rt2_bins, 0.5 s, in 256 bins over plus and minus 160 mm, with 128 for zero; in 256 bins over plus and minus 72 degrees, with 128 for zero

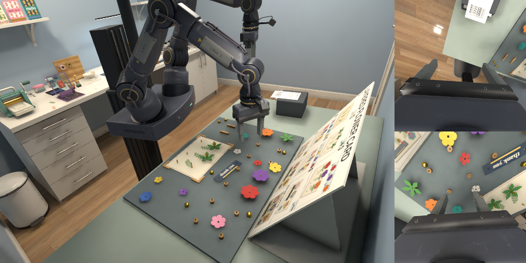R 536 -231 74, -1 0 -100, -76 -65 0, 62. L 469 162 228, 0 0 -100, 0 -100 0, 110. Base. Camera 653 -888 522, -37 76 -53, 92 36 -13

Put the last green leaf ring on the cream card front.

0 191 165 121 128 127 163 112 128 128 128 128 128 128 0 128 128 128
